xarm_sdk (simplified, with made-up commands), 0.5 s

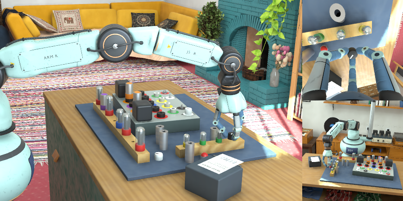R 709 -181 88, 15 5 -99, 77 -64 8, 21, tips 0 -19 146, 16 9 147, -15 8 147. Base. Camera -61 -1370 646, 36 88 -31, 93 -37 1
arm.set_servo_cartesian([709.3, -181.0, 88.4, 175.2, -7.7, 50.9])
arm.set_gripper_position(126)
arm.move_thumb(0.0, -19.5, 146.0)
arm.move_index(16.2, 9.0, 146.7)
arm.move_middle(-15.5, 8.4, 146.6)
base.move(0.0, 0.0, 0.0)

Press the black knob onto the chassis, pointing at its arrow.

arm.set_servo_cartesian([706.0, -84.3, 134.4, 175.5, -7.5, 34.1])
arm.set_gripper_position(38)
arm.move_thumb(0.0, -10.5, 142.0)
arm.move_index(1.7, 0.8, 139.1)
arm.move_middle(-1.2, 1.0, 139.2)
base.move(-0.1, 0.2, 0.0)
